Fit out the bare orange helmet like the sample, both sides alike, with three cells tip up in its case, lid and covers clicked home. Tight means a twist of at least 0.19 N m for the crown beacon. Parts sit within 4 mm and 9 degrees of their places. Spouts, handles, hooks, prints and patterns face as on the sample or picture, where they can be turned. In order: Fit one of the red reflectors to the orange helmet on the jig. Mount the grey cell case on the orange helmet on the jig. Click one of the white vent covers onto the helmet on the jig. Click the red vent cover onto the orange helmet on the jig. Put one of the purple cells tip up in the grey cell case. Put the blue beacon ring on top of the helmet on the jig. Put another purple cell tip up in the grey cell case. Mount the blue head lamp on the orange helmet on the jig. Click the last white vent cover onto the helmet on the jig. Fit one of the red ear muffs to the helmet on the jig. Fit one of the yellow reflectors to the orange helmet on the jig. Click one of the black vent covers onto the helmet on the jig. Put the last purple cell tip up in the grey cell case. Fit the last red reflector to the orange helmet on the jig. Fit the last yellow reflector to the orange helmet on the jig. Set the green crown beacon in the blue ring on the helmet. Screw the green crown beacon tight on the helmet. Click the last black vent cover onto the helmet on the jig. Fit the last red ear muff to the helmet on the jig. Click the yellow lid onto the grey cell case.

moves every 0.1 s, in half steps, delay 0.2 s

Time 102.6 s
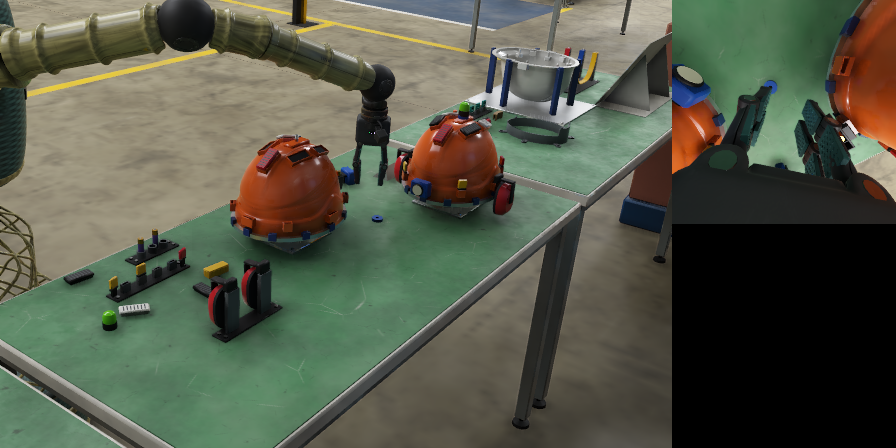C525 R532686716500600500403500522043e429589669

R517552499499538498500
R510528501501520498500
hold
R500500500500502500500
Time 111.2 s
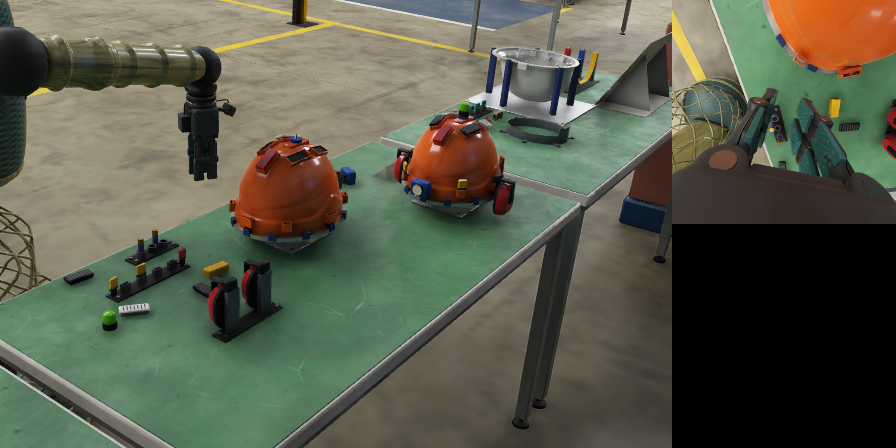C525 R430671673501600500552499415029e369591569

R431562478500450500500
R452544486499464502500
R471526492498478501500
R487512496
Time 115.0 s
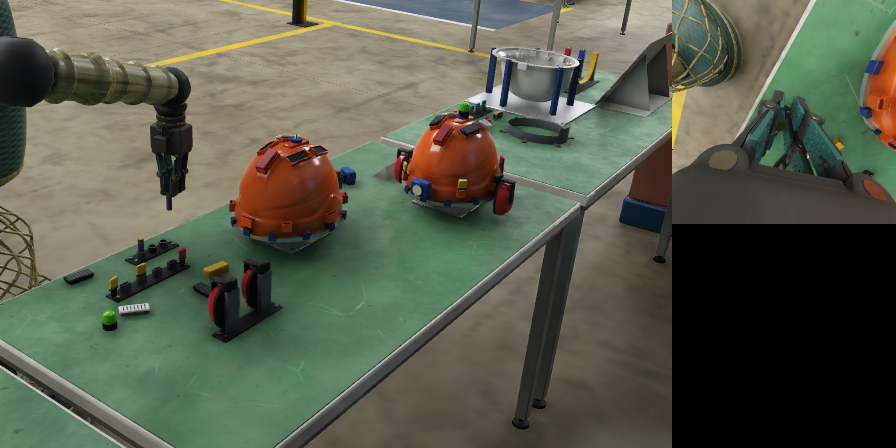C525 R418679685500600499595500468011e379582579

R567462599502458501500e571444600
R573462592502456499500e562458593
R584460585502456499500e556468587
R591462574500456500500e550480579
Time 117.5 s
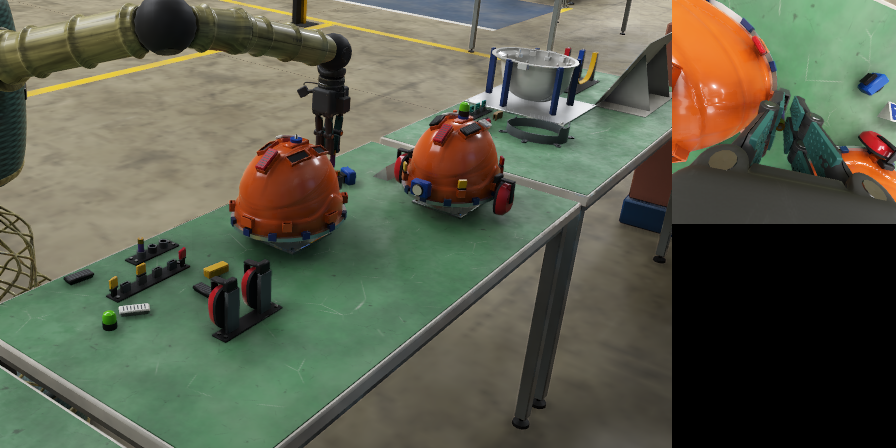C525 R504667726499600498559502580011e423581644

R499510502
R498512499
R498514499
R498514499
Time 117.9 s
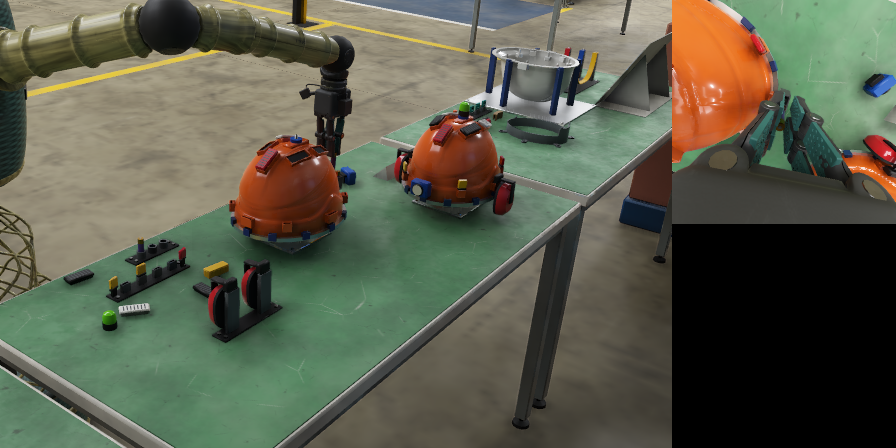C525 R504669726497600495559505580011e423581646

R500512500
R500510500
R498506501
R498502501
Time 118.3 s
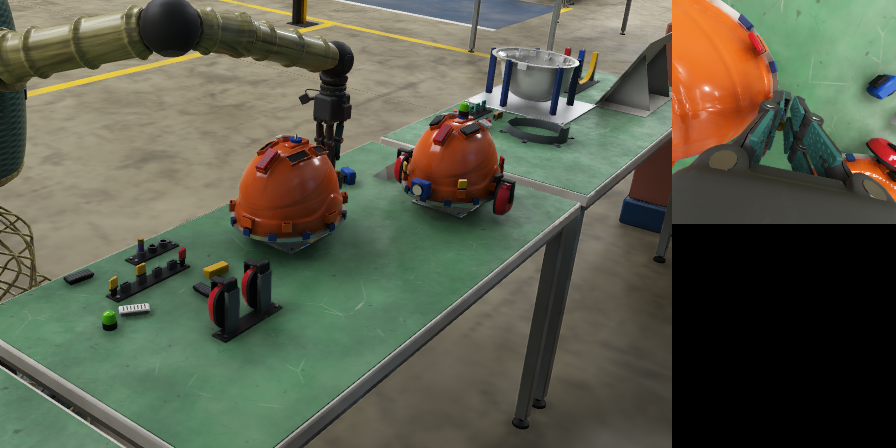C525 R504672726497600495559505580011e424583647

hold
hold
R500506500
R500512500
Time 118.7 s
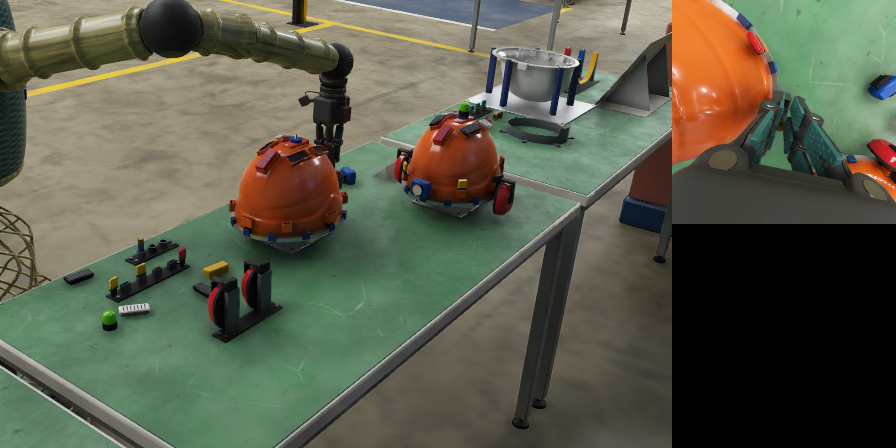C525 R504673726497600495559505580011e424583646

R498522499
R498528499e506518500
R498526499e505518497
R500518500
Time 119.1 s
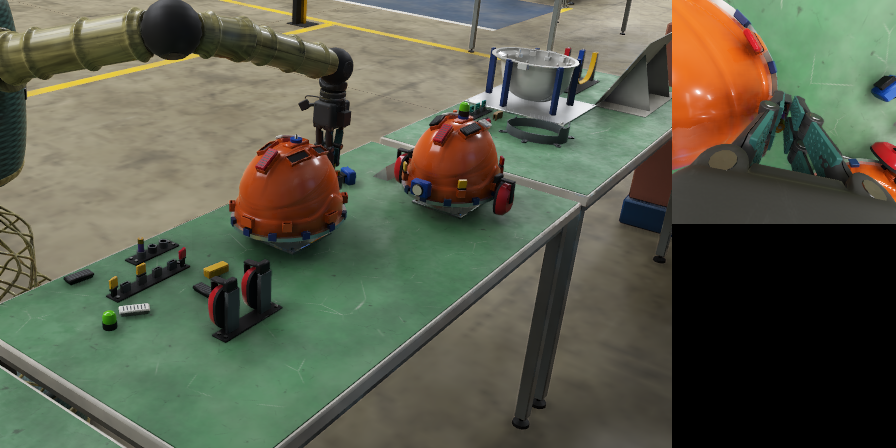C525 R504677726497600495559506580011e424585647

R498508501
hold
hold
hold
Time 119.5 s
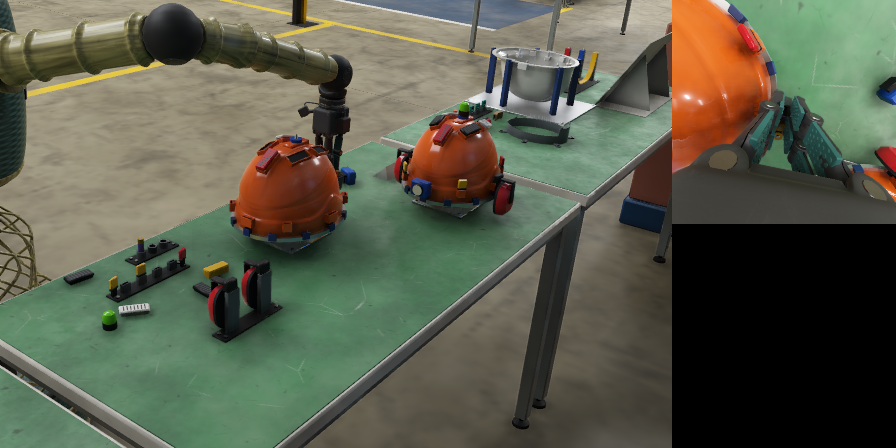C525 R504680726498600495559505580011e425586646

R500500500500500500511
hold
hold
hold
hold
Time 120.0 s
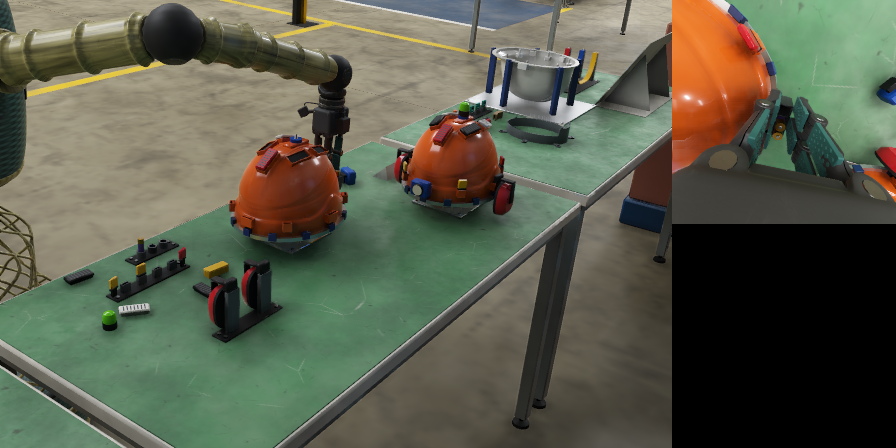C525 R504680725498600495559505580022e425586646

R499494502
R501486502
R502474507500498500500
R502466513500494500500
R508464531502482501500
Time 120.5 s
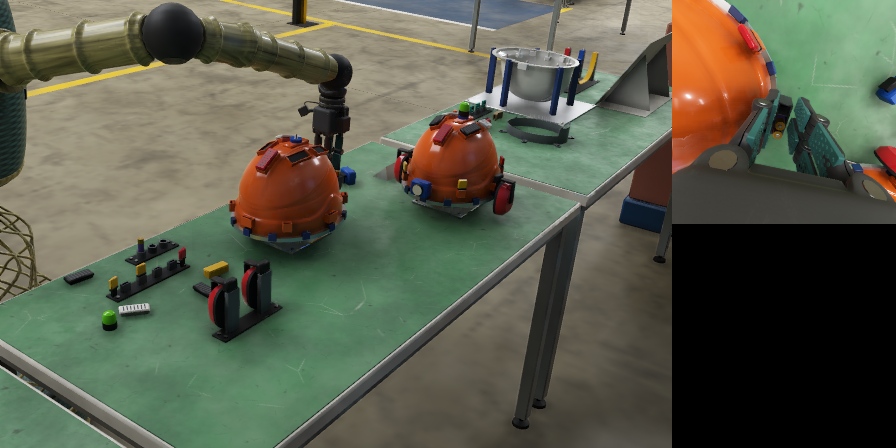C525 R504678726497600495559505580022e424585647

R515470550502468501540
R522488573502452501540e519520562
R528508591504440501540e523536578
R532532599504434501500e524548590
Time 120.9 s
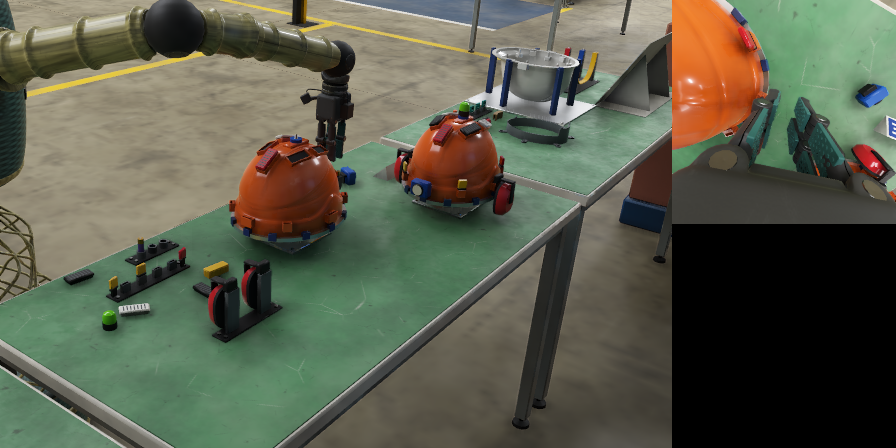C525 R506671734498600496544505590032e426585655

R531546603504432499500e523554598
R531558603503432497500e518560601
R529560600503434497500e512566601
R526556589503442497500
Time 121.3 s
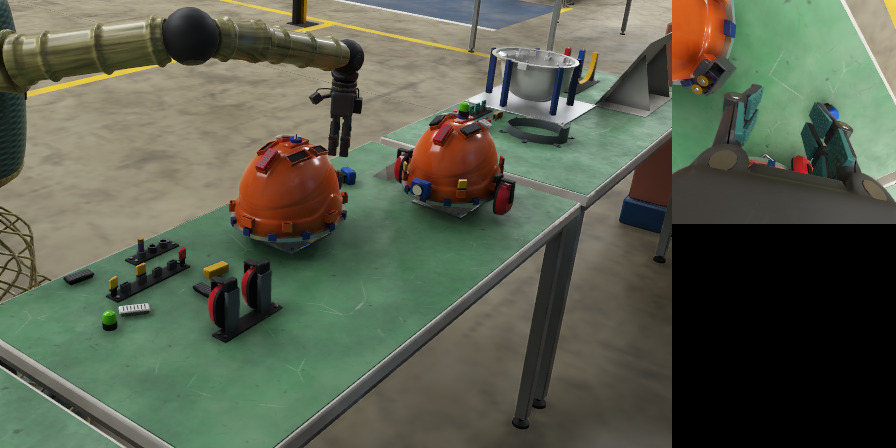C525 R513678755498600498497502600062e431596676

R523546571503452497500
R515530550502466499500
R509518532502480499500
R504510514501490498500
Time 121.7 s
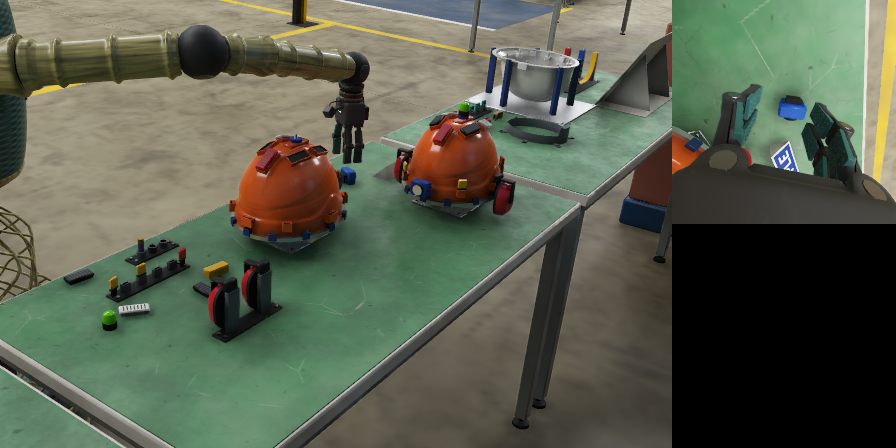C525 R518690772499600499457501590064e431608694

R501502502
R500498500501500498500
hold
hold
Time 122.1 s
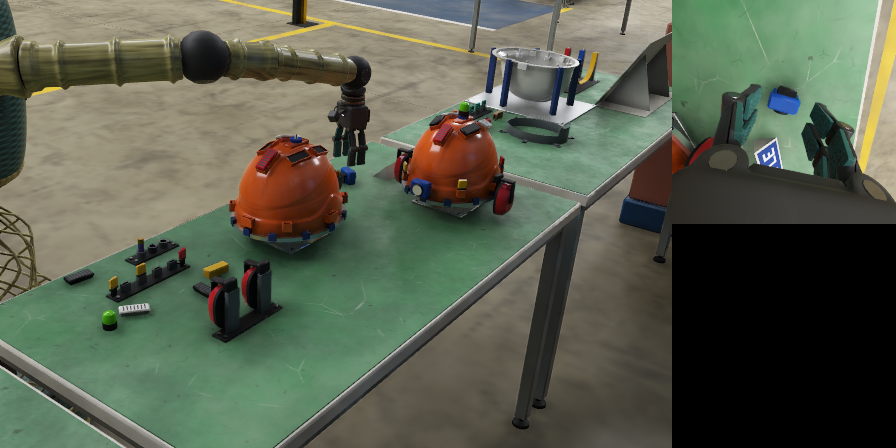C525 R519691775500600499451500587064e431609697

R500508500
R500518500
R500528500
R500536500
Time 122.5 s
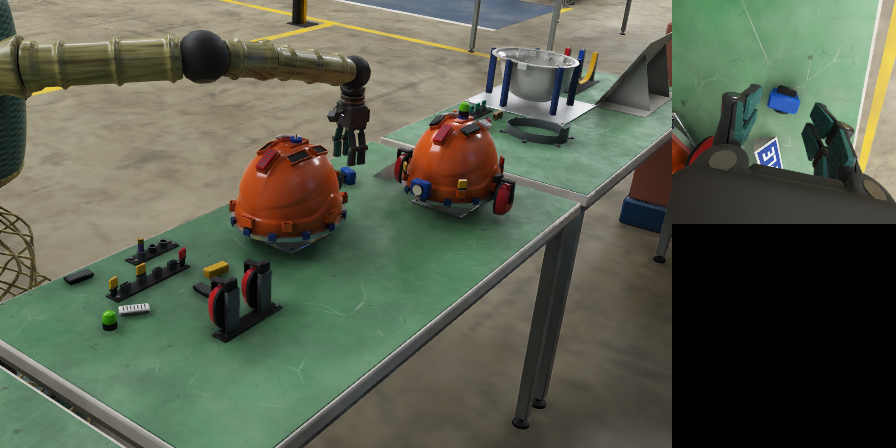C525 R519693775500600500451500587064e431610697

R499540502
R499540502500498500500
R499532502
R500522500e501522498
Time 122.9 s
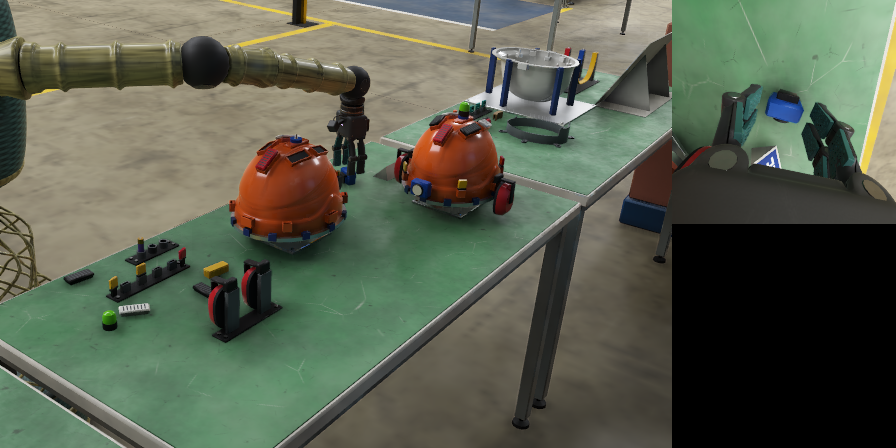C525 R519700775500600500451500587064e431615698

R499512498e503516497
R501506498e501506498
Re499498502
hold
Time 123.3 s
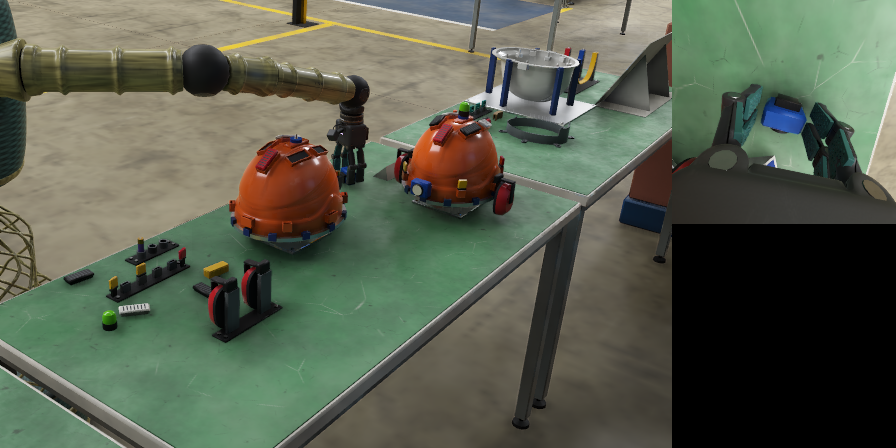C525 R519705775500600500451500587064e431618698

hold
R498498499500500500460
R498500499500500500460
R500500500500500500460
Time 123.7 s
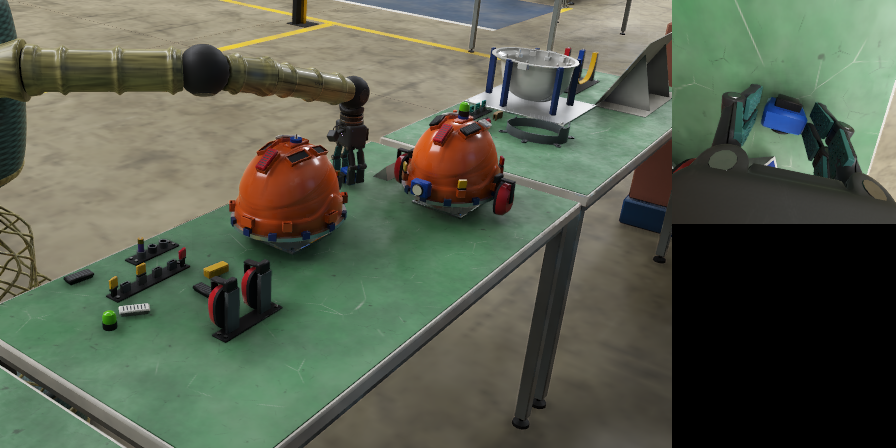C525 R519705775500600500451500587064e431617698

R499500502500500500460
R499500502500500500490
R500500500500500500490
R500500500500500500490
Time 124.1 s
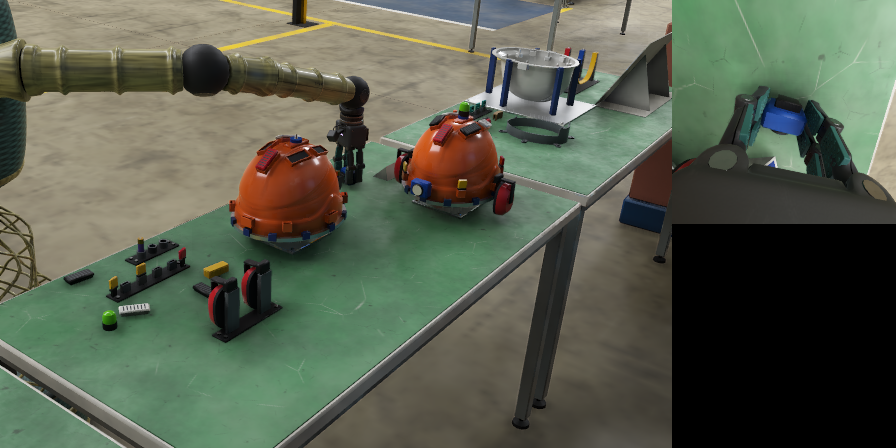C525 R519705775500600500451500587047e431617698

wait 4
R500492500
R497484497500502500500
R488468490500508500500
R478454481500516500500
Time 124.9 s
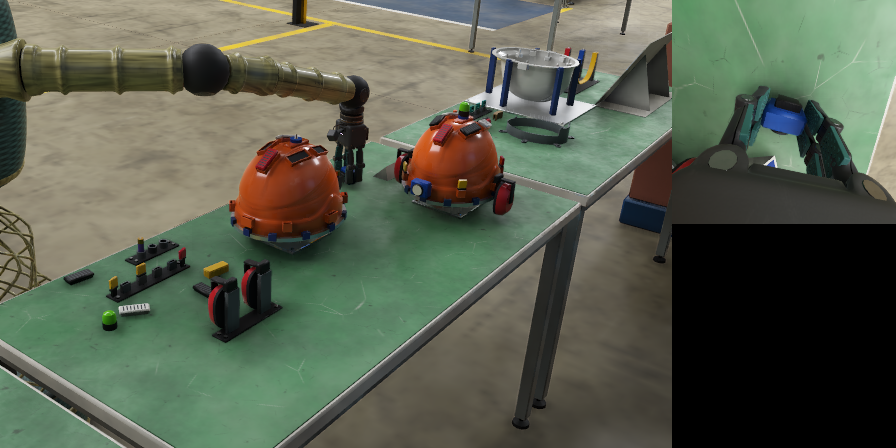C525 R519704775500600500451501587047e432616698

R464438467500526500500
R452428451499538502500e499430410
R441420437501548502500e494426392
R435420431501552502500e486424390
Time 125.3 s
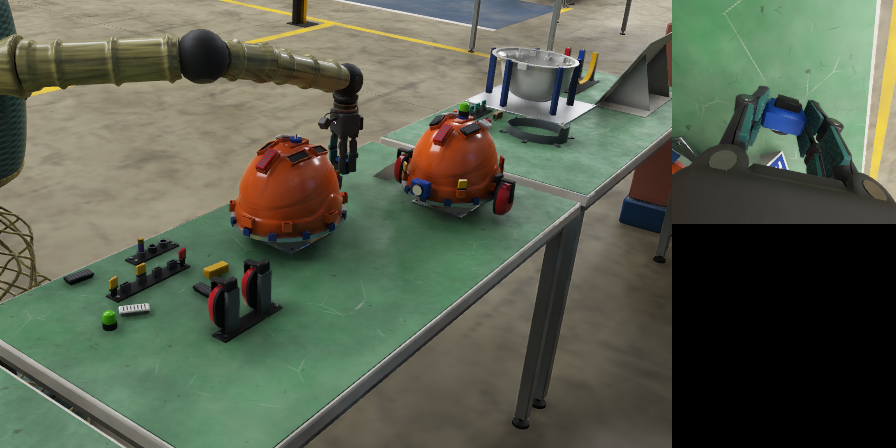C525 R512692768501600499469501595047e432603683

R434418427499554502500
R434418427499556502500
R436418425499556502500
R441420423499556504500e462440408
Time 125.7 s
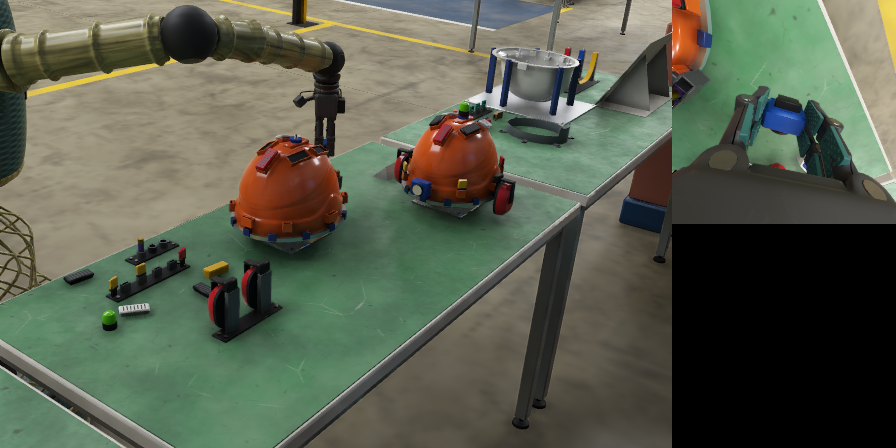C525 R498674753502600500508500600047e427585660

R444418419499556504500e458446407
R447420418499556502500e453446409
R445420415499560502500e447448410
R446426413499560502500e447458412
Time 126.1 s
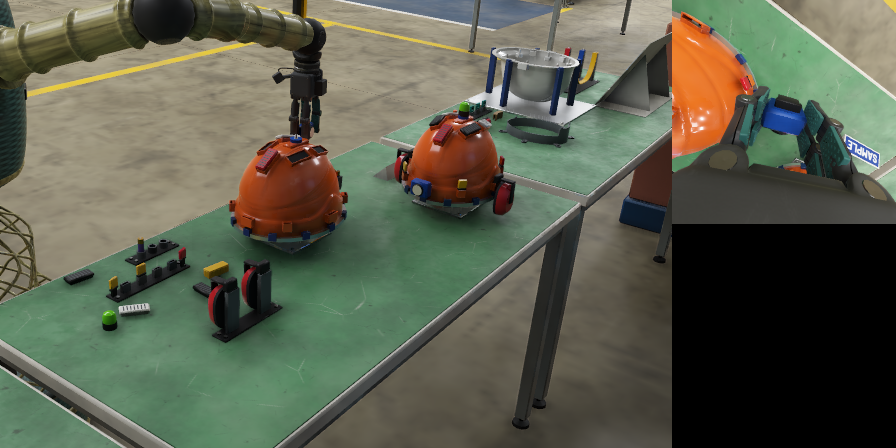C525 R486657736501600500548499588047e418573639

R448436406499562502500
R452448401499566502500
R452462392499568504500
R451472388499572502500e433500401
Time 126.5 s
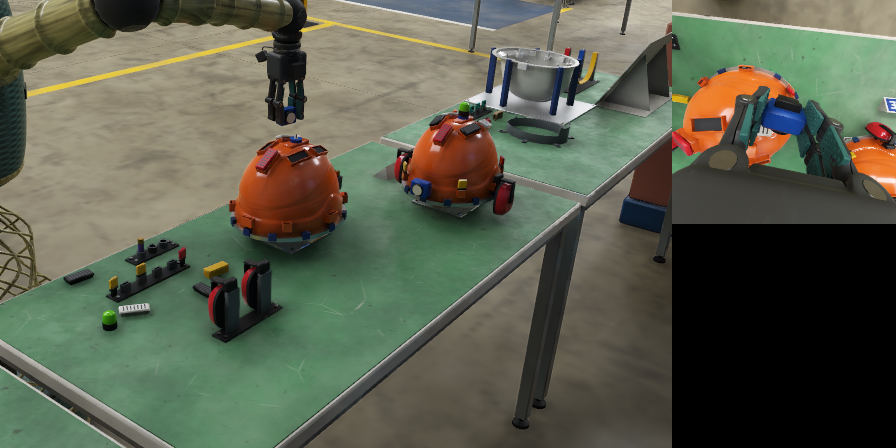C525 R475644716501600501582499557047e405564619

R456484385499572502500e433514401
R460494380499572502500e432520405
R466504382498570501500e433528410
R468514382498570501500e434542412
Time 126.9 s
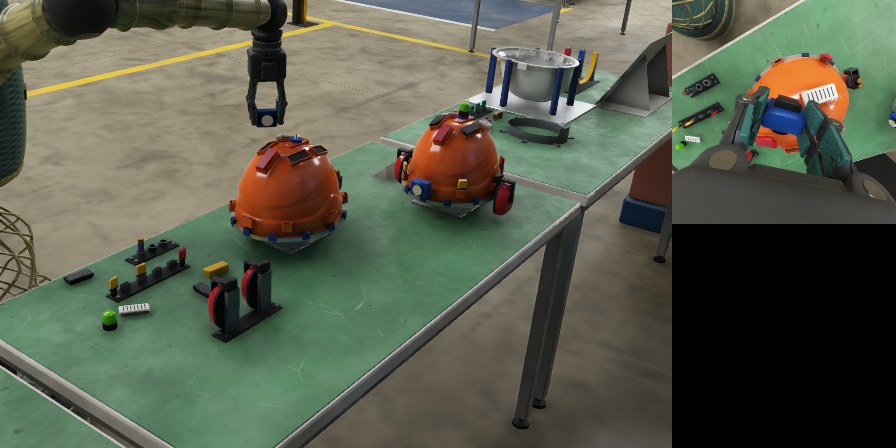C525 R466640691501600501600499507047e390566597

R473530386499566502500e440554420
R479548394499562502500e446562428
R485570414498550501500e462562445
R490588435498538501500e474560459
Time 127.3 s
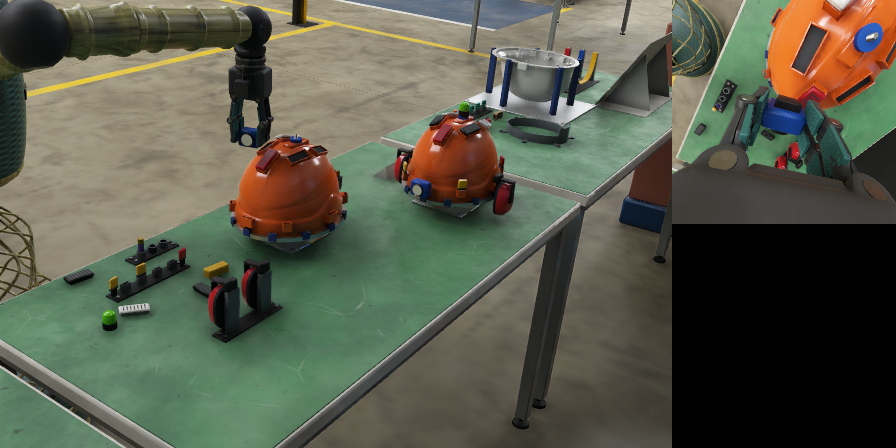C525 R460646667500600501592500460047e377578579

R493600458498524501500e488548476
R495604476498514499500e500540487
R499590489500508500500
R499570496
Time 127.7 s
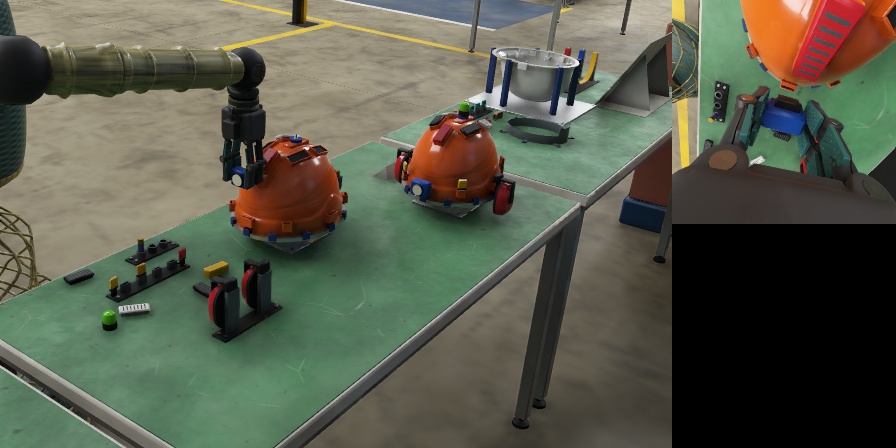C525 R458667656500600500581500442047e374589573

R499544498
R498522499
R499506502
hold
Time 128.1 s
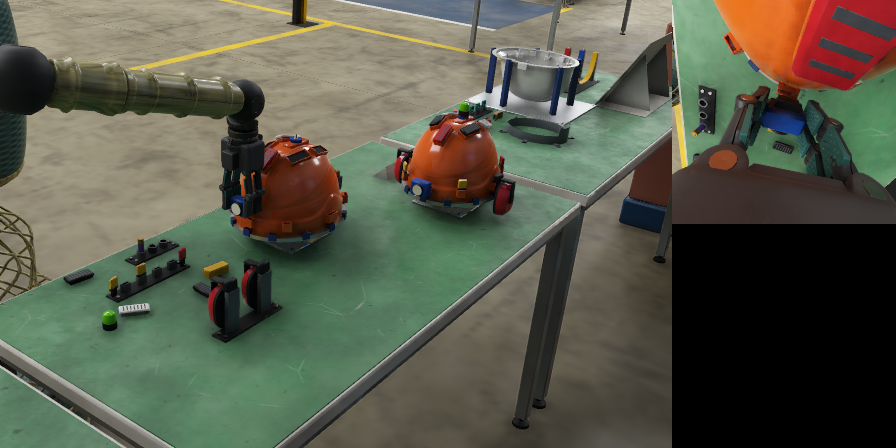C525 R458678655500600500580500441047e375591574

hold
hold
R500504500
R499510502498500499500
R499514502
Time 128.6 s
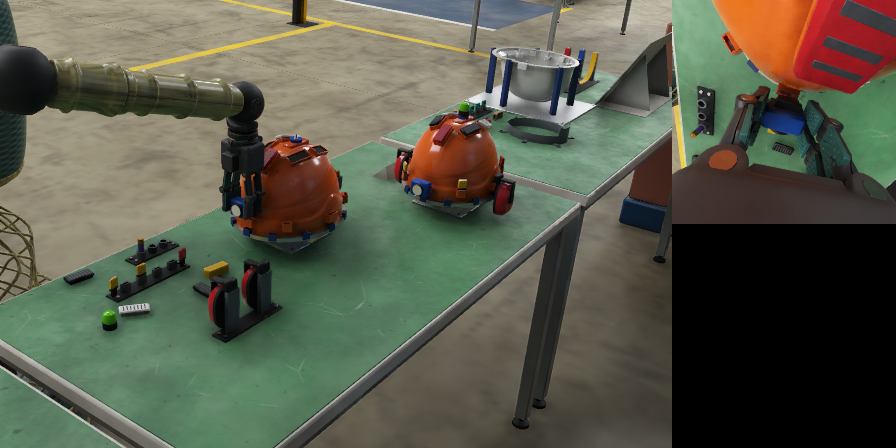C525 R458678655500600500580500441047e375591574

R499514502
R499514502
R498512501
R498508499
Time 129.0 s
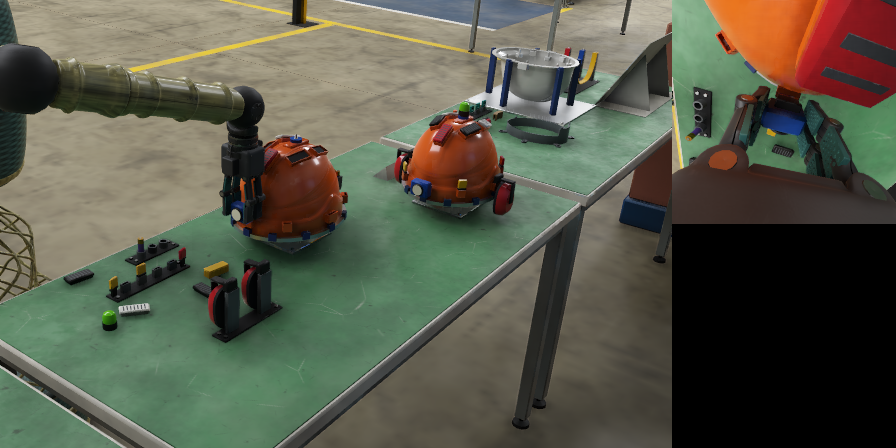C525 R458682656500600499580500441047e376591575

hold
hold
R500510500
R500516500
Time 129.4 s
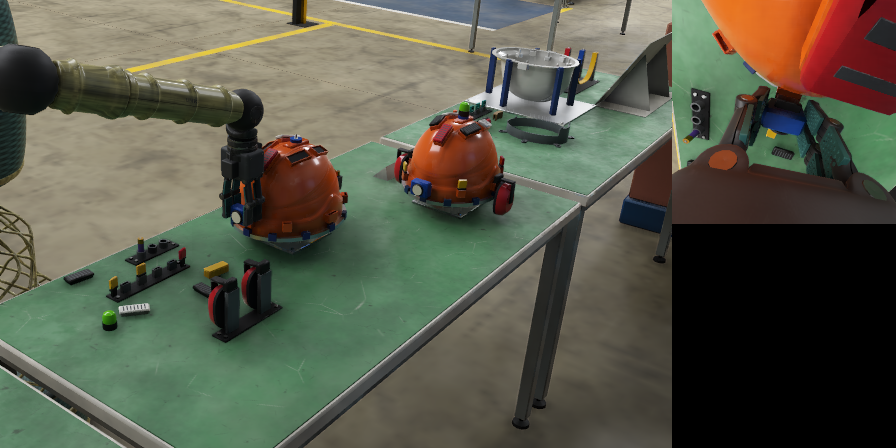C525 R458682656500600500580500441047e376591574

R500526500
R498534499
R498536499
R498534499
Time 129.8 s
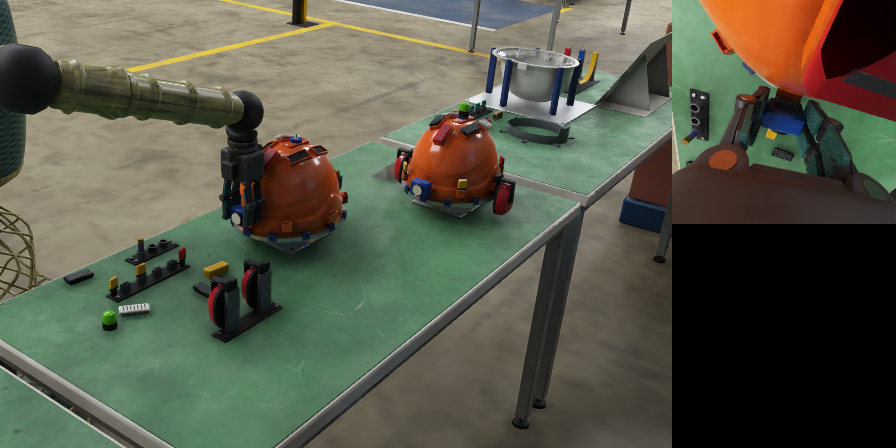C525 R458684656501600500580499441047e377591575

hold
hold
R498510499e501508498
R498502499500500500511
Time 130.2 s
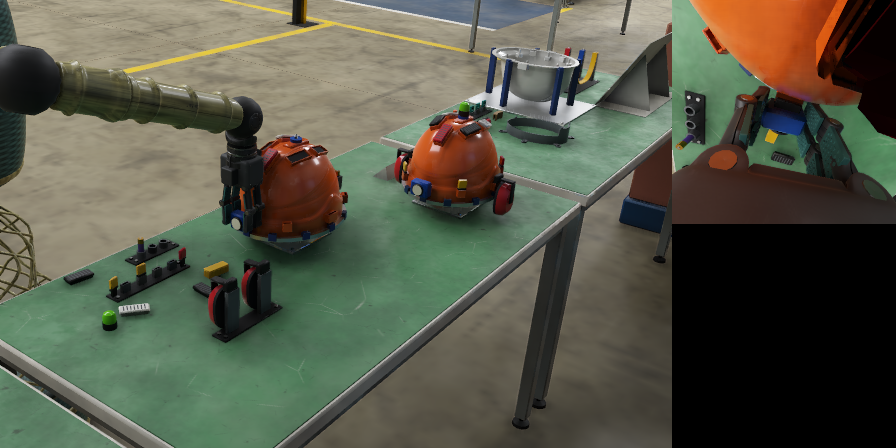C525 R458686656501600500580499441047e377591575

R500500500
hold
hold
R498496501
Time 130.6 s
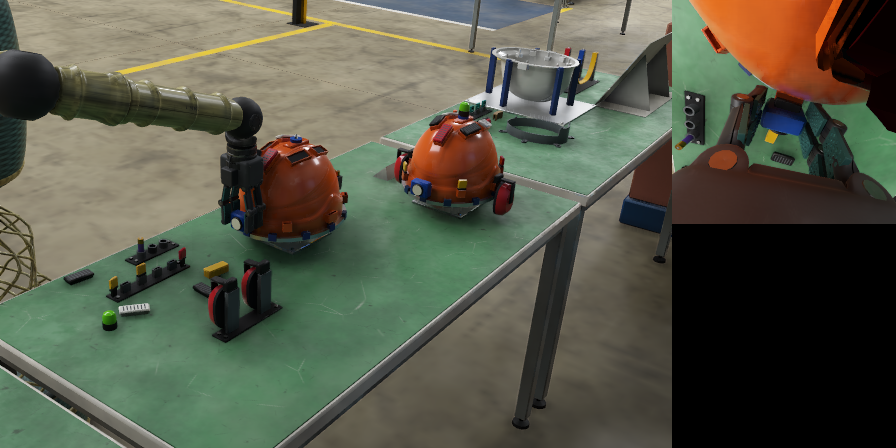C525 R458687656501600500580500441058e377593574

R498490501
R500484500
R499470502
R499458502
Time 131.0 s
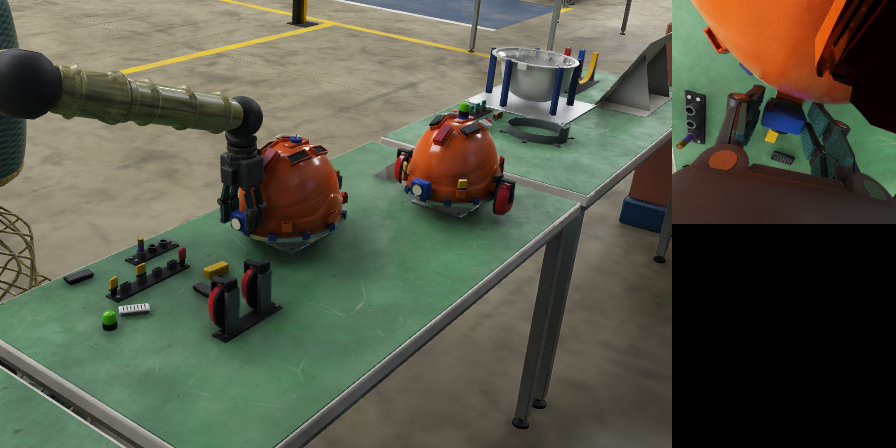C525 R458685656501600500580500441058e376592574

R498454501
R498458501
R499468502
R499478502
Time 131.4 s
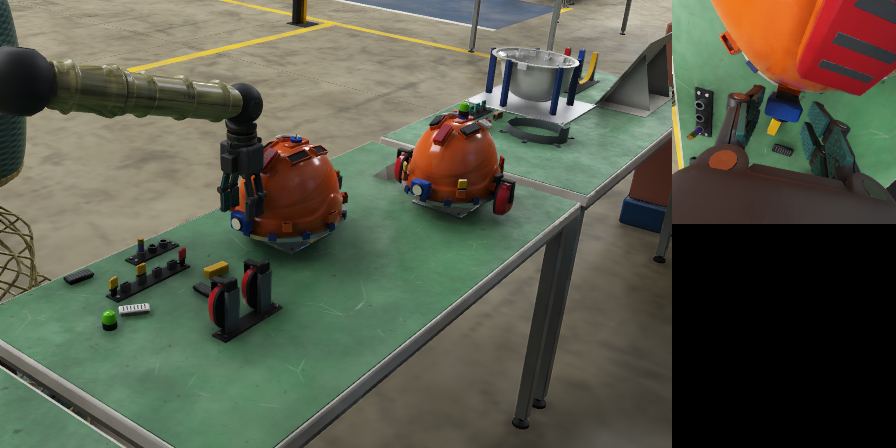C525 R458677656501600500580499441058e374591573

hold
hold
R500500500
hold
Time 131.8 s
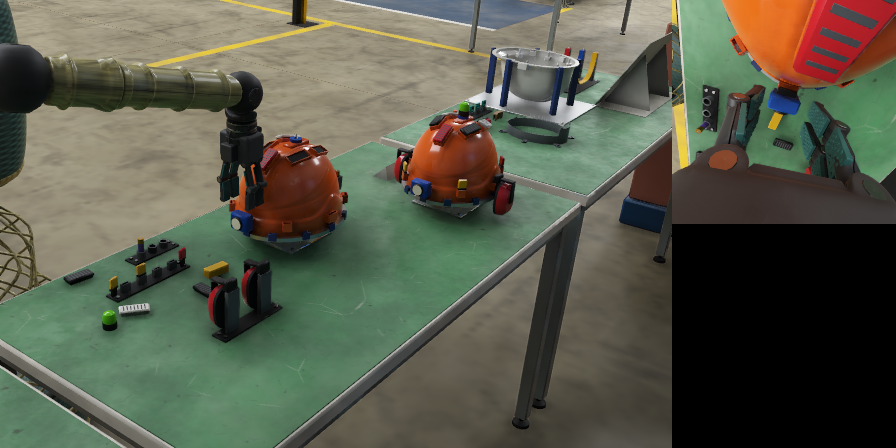C525 R458673656501600500580500441058e374590573

B500500499
B500500491
B500500475
R497498497 B500500458
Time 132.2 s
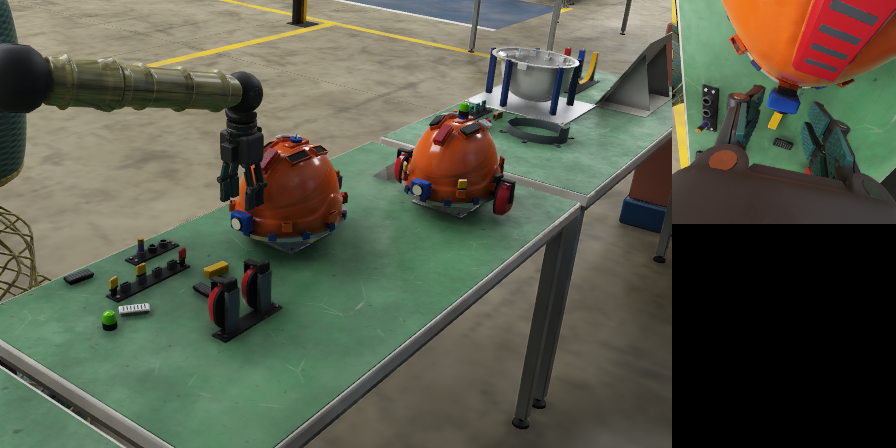C525 R458673654501600500580500440058e372590572

B500500445
R497498497 B500500436
B500500434
B500500435
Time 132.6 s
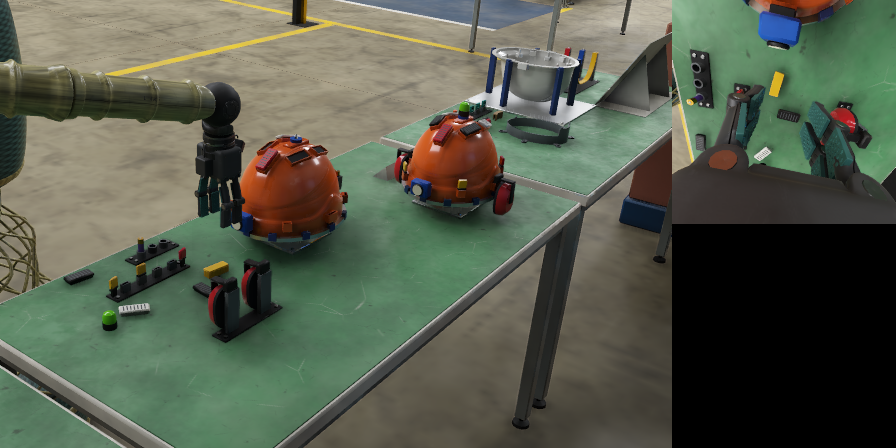C525 R444673625501600500570500428058e348590558

B500500443
B500500454
B500500471
R503500505
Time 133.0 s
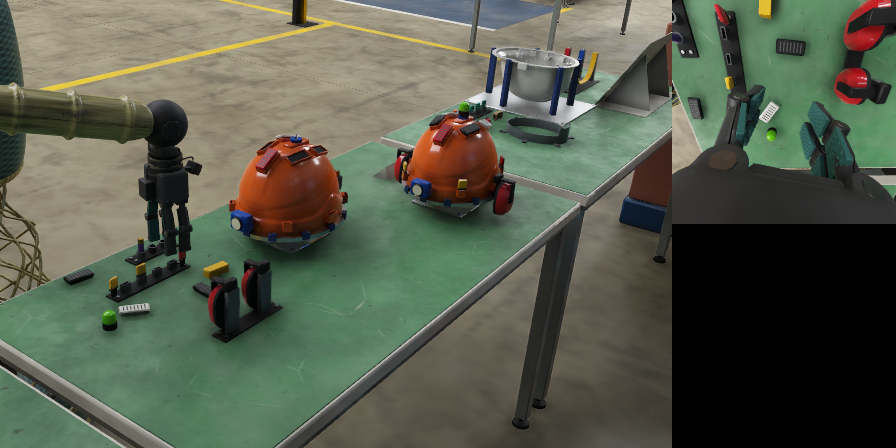C525 R424673596501600500557500418058e318591546

R504500507
R504498507
hold
hold
